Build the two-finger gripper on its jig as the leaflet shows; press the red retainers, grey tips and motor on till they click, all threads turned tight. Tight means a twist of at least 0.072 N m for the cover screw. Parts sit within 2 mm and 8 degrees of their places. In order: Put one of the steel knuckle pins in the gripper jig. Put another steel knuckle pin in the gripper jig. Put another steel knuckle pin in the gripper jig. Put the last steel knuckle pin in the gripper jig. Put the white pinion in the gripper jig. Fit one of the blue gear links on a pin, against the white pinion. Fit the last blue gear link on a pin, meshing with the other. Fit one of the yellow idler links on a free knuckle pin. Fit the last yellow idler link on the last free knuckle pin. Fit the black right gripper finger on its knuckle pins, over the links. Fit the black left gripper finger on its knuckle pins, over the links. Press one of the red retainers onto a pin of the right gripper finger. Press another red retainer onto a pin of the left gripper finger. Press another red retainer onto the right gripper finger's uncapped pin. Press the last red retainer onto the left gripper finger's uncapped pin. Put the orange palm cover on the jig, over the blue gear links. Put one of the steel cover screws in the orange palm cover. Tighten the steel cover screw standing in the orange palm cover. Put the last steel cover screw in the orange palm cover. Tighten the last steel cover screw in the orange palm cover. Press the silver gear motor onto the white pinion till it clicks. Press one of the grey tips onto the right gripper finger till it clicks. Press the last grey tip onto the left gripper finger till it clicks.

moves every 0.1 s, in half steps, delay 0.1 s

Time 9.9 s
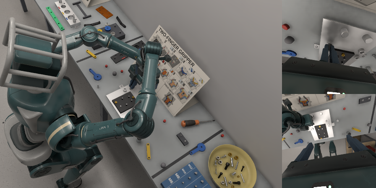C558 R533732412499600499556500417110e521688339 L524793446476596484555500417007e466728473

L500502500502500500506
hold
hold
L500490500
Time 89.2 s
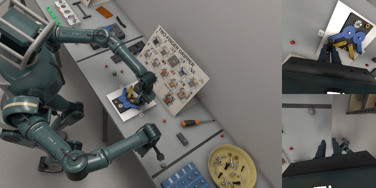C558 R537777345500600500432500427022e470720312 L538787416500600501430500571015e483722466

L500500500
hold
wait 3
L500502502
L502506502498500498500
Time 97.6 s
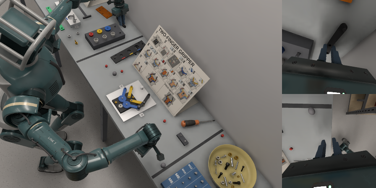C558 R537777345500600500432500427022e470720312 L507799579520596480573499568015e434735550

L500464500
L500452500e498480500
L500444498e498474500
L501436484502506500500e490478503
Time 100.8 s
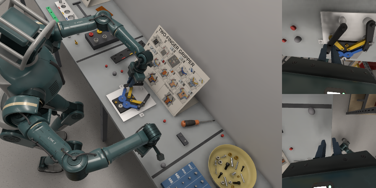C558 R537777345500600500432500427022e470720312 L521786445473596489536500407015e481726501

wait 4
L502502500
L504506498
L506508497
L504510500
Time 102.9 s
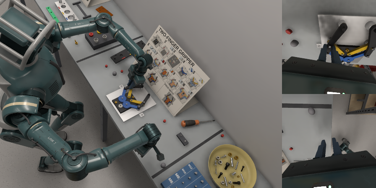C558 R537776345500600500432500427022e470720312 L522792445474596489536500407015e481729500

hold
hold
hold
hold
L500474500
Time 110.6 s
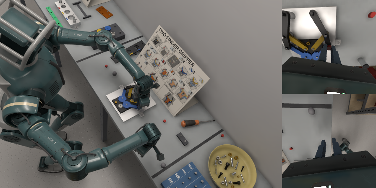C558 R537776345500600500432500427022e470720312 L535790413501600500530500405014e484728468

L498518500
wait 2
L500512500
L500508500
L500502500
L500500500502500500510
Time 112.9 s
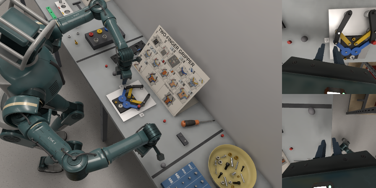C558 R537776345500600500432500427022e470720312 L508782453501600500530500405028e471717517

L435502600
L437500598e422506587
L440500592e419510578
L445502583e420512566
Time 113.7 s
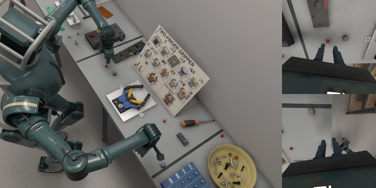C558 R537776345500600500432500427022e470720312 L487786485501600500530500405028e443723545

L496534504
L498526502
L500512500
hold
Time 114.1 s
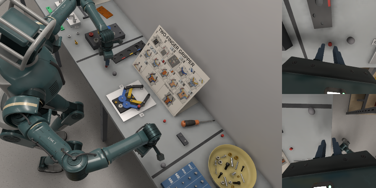C558 R537776345500600500432500427022e470720312 L486792486500600501530501405028e443725545

hold
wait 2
L500512498
L499524494
L499528494
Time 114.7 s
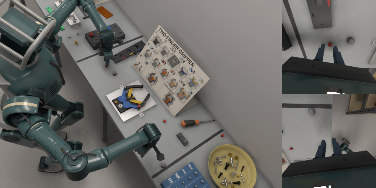C558 R537776345500600500432500427022e470720312 L486794485500600501530501405028e444726545

L502526496498500498500
L500522498
L500516500
L500508500
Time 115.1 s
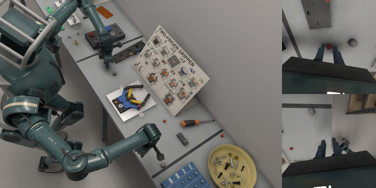C558 R537776345500600500432500427022e470720312 L486799484501600500530500405028e444728545

hold
hold
L500500500500500500472
hold
hold
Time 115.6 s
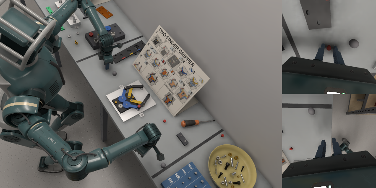C558 R537776345500600500432500427022e470720312 L486800484501600500530500405022e444728545

hold
hold
hold
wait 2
L500482500
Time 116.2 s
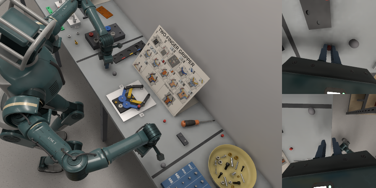C558 R537776345500600500432500427022e470720312 L486800484501600500530500405014e444728545

L500464500
L500452498e496478498
L506450495
L526454474
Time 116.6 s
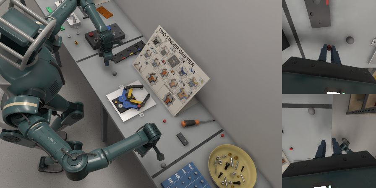C558 R537776345500600500432500427022e470720312 L487790484501600500530499405014e444724545

L548462451
L566478432
L575494421
L579500417500500500500e583486416
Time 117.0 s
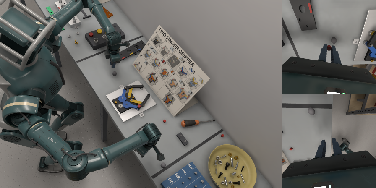C558 R537777345500600500432500427022e470720312 L500785470500600500530500405014e459720532

L579500417
L577500419
L572502425
L561502438
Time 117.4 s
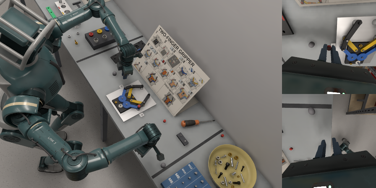C558 R537777345500600500432500427022e470720312 L517785453500600501530501405014e474719513

L546502452
L530508471
L515514487
L506510495500500500500
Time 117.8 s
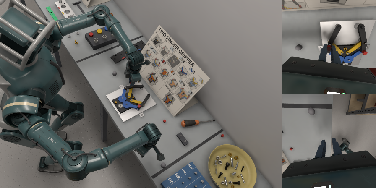C558 R537777345500600500432500427022e470720312 L524787445500600500530500405014e479721504

hold
hold
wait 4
L502502502
L502508502
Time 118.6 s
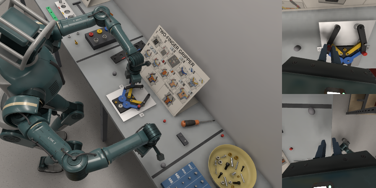C558 R537776345500600500432500427022e470720312 L524787445500600500530500405014e479721504

L502510502
L500510500500500498500
L500510500
L500510500
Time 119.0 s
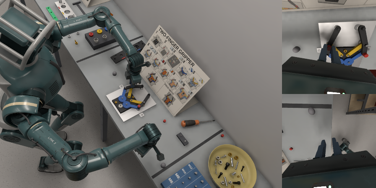C558 R537776345500600500432500427022e470720312 L525789446501600500530500405014e479722504

L500506500
hold
hold
L500504500
L500508500
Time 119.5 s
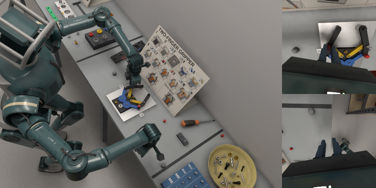C558 R537776345500600500432500427022e470720312 L525790446501600500530500405014e479723504

L500510500
L500514500
L500516500
L498520500
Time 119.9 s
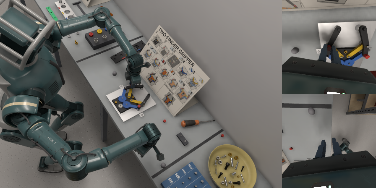C558 R537776345500600500432500427022e470720312 L525790445502600500530500405014e479723504

hold
L500518502
hold
hold
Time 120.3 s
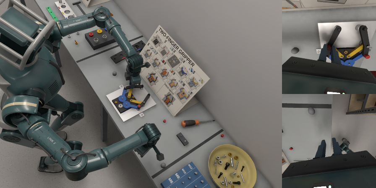C558 R537776345500600500432500427022e470720312 L525790446501600500530500405014e479723504

L500514502
L500508502
L500504500
L500502500500500502510
L500500500500500500507
hold
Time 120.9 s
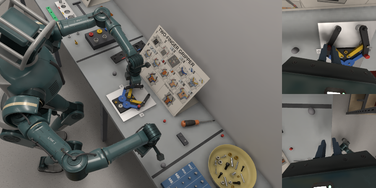C558 R537777345500600500432500427022e470720312 L525790445501600500530500405021e479723504

hold
hold
hold
L500480500
L498462504
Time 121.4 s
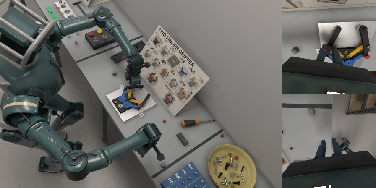C558 R537776345500600500432500427022e470720312 L525790446501600500530500405021e479722504

L495460516500494500500e489474513
L491468533500486500500
L480482568500474502500
L473494599500464502540
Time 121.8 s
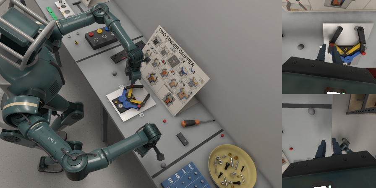C558 R537777345499600500432500427022e470720312 L523782451501600500538500407021e475718512

L468500611500458500540
L468500613500458500540
L468500615500458500537e431498579
L468500615500456502500
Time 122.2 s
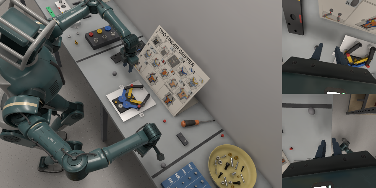C558 R537776345500600500432500427022e470720312 L516782476501600500564499424049e461718531

L466500614500456502500
L466502614502458502500
L468500615502458500500
L468500613500458500500
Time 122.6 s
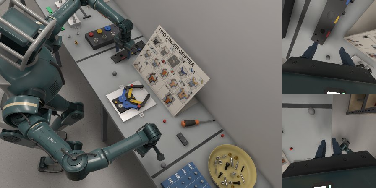C558 R537776345500600500432500427022e470720312 L508782501500600500586500449073e444722544

L468500615500458500500
L468500615500458502500e434516528
L468500613502456502500e434516524
L468500613502456500500e440522520
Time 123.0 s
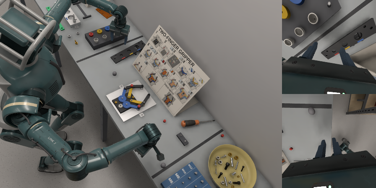C558 R537776345500600500432500427022e470720312 L500781530500600500599500484073e428727551

L466500616500458500500e447522515
L468500615500458500500e457518510
L468500613500458502500
L468500613502458502500
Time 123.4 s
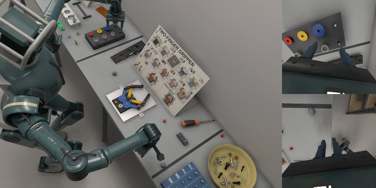C558 R537777345500600500432500427022e470720312 L494782552500600500599500513073e418731554

L468500613502456500500
L468500613502456500500
L468500615500458500500
L472500611500460500500
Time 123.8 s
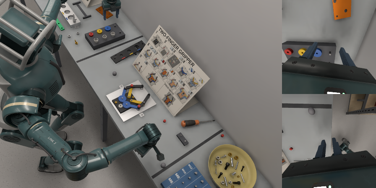C558 R537776345500600500432500427022e470720312 L486782577500600500589500545073e415732554

L473500603502462500500
L478502590502466500500
L486514566502474500500
L492526543502484500500
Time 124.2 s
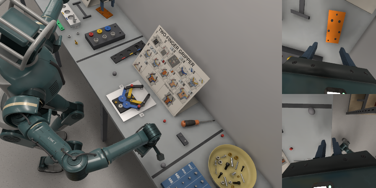C558 R537776345500600500432500427022e470720312 L480782599500600499574501568073e421731553

L496536524502492500500
L499538512
L500534504
L502526500e504500500
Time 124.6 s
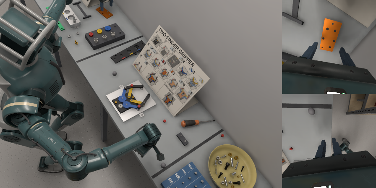C558 R537776345500600500432500427022e470720312 L478790604500600500570500572073e423733553

L502514500500500500500e502496498
hold
hold
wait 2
L498510496
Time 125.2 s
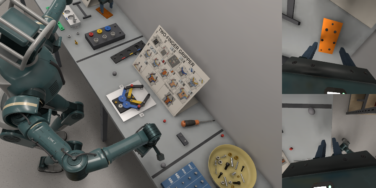C558 R537777345500600500432500427022e470720312 L479792604500600500570500572073e424732553

L497522492
L497528494502502500500
L500526496
L500520498
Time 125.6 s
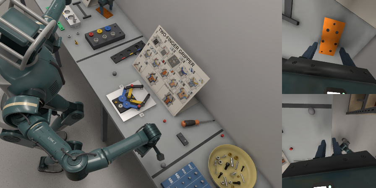C558 R537777345500600500432500427022e470720312 L478797603500600501570499571073e422733553

L500514498
hold
L500502500
L500502500500500500460
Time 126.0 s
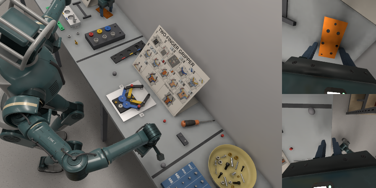C558 R537776345500600500432500427022e470720312 L478799602500600501570499571073e422734553

L500500500500500502460
L500500500500500502460
L500500500500500500460
L500500500500500500490
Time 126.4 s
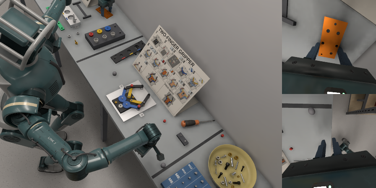C558 R537777345500600500432500427022e470720312 L478800602499600501570500571058e422734553

L500500500500500500490
L500500500500500500490
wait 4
R483500510 L500484500
R466500519 L500466500
R465498517 L502454498
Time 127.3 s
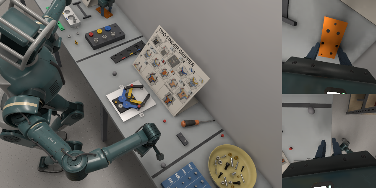C558 R535777347499600500432500427022e468720310 L478797602499600501570500571058e422733553

R475500512 L505450493
R487500507 L520446478
L535440461
L544442450
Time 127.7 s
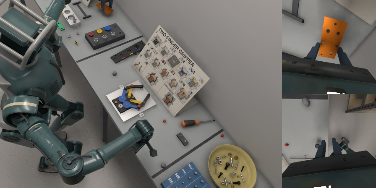C558 R530776349500600500432500427022e467720308 L481786599499600501570500571058e422731553

L544448450
L536458457
R500500500500498500500 L529468465
L520480478
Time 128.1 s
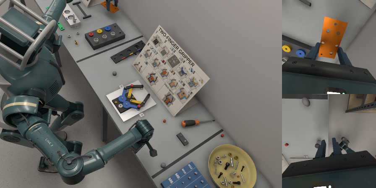C558 R530776349500600500432500426022e467720308 L490775589499600501570500571058e425728552

L513488487
L507494493
L502496498
hold
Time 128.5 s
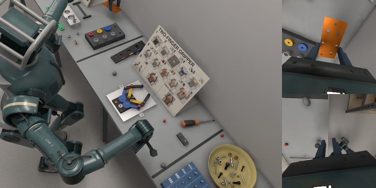C558 R530776349500600500433500426022e467720308 L493773586499600501570500571058e427727552

hold
L500500500
B500498503
B501494509
B502490515
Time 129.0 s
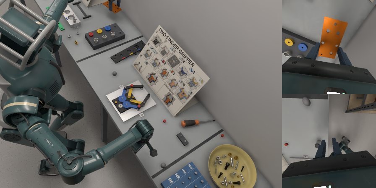C558 R531776349500600500433500426022e468720308 L492773586499600501570500572058e425727551

B502486521
B503482527
B503479532
R500502500 B504475537
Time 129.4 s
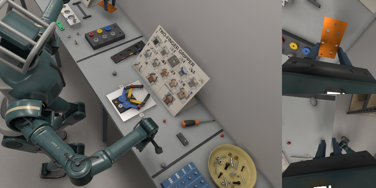C558 R537776352500600500439500421022e479720307 L481773586499600501565500576058e416727545

B505472542
B506470546
B506468549
B506466551
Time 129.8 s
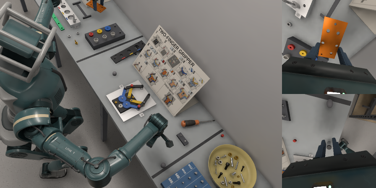C558 R548777359500600500450500414022e497720306 L461773583499600501554500584058e402727534

B506465554
B507464556
B507463556
B507463556
